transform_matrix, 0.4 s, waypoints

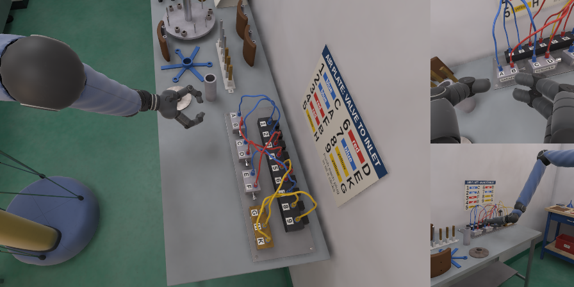R 368 -975 154, 28 -86 -43, -94 -15 -31, 38, tips 0 -31 159, 15 29 160, -15 29 160. Base. Camera -246 -1127 1041, 46 8 -88, 14 -99 -1
matrix: -0.207 -0.938 0.279 0.368 -0.490 -0.147 -0.859 -0.975 0.847 -0.314 -0.429 0.154; gripper: 0.038; thumb: 0.000 -0.031 0.159; index: 0.015 0.029 0.160; middle: -0.015 0.029 0.160
base: 0.000 0.000 0.000

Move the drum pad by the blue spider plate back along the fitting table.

matrix: -0.528 -0.816 0.235 0.437 -0.633 0.194 -0.749 -0.881 0.566 -0.545 -0.619 0.186; gripper: 0.037
